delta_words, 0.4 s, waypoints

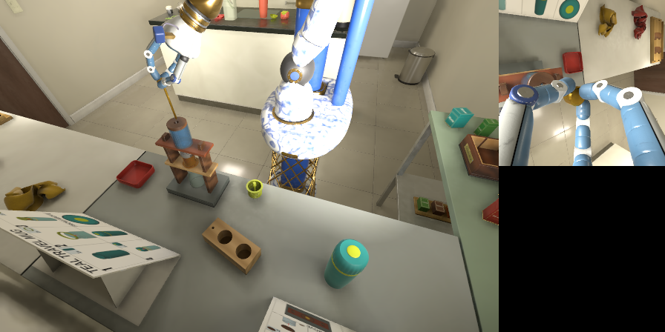R -232 241 529, -69 72 -9, -48 -35 80, 13, tips 0 -17 147, 5 3 141, -17 12 147. Base. Camera 679, -4 73 68, 100 5 0

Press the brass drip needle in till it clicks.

R left 2 down 8 tipright 1 close 13t500510496i500500500m509485493 B500500500
